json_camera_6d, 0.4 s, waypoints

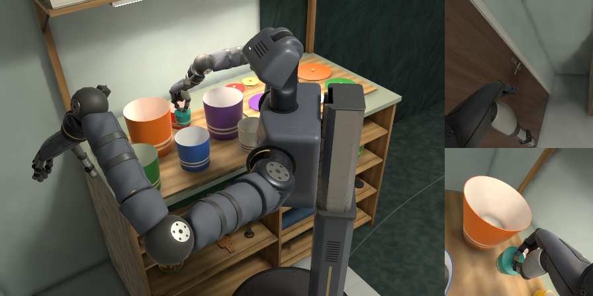R -157 -152 1764, 6 80 59, -92 -19 35, 3, tips 14 33 124, 16 58 125, 7 44 65, -10 43 57, -21 41 52. L -353 57 1059, 6 80 59, 98 5 -17, 96, tips 15 12 123, 21 -106 124, 4 -106 125, -13 -107 122, -28 -104 102. Base. Camera 1056, -6 -80 -59
{"right": {"position": [-0.157, -0.152, 1.764], "rotation": [-0.394, 0.565, -0.725, -0.917, -0.192, 0.349], "gripper": 0.003, "thumb": [0.014, 0.033, 0.124], "index": [0.016, 0.058, 0.125], "middle": [0.007, 0.044, 0.065], "ring": [-0.010, 0.043, 0.057], "little": [-0.021, 0.041, 0.052]}, "left": {"position": [-0.353, 0.057, 1.059], "rotation": [0.172, -0.591, 0.788, 0.983, 0.054, -0.174], "gripper": 0.096, "thumb": [0.015, 0.012, 0.123], "index": [0.021, -0.106, 0.124], "middle": [0.004, -0.106, 0.125], "ring": [-0.013, -0.107, 0.122], "little": [-0.028, -0.104, 0.102]}, "base": [0.000, 0.000, 0.000]}

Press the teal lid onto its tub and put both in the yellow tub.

{"right": {"position": [-0.140, -0.224, 1.781], "rotation": [-0.532, 0.528, -0.662, -0.844, -0.272, 0.462], "gripper": 0.000, "thumb": [0.015, 0.040, 0.122], "index": [0.017, 0.051, 0.123], "middle": [0.007, 0.044, 0.065], "ring": [-0.010, 0.042, 0.058], "little": [-0.021, 0.040, 0.053]}, "left": {"position": [-0.353, 0.057, 1.059], "rotation": [0.172, -0.592, 0.788, 0.983, 0.054, -0.174], "gripper": 0.096, "thumb": [0.015, 0.012, 0.123], "index": [0.021, -0.106, 0.124], "middle": [0.004, -0.106, 0.125], "ring": [-0.013, -0.107, 0.122], "little": [-0.028, -0.104, 0.102]}, "base": [0.000, 0.000, 0.000]}
